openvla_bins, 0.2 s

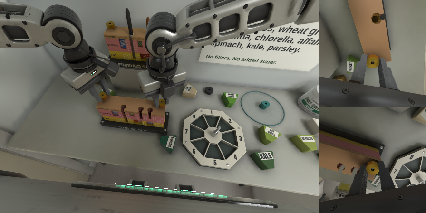R 5 -16 427, 0 54 84, 92 -33 22, 23. L -185 -39 441, 0 54 84, -57 69 -44, 24. Base. Head 5 57. Camera 481, 0 -54 -84

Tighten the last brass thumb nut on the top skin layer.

128 128 128 128 176 202 0 128 128 128 128 177 204 0 128 128 128 128 128
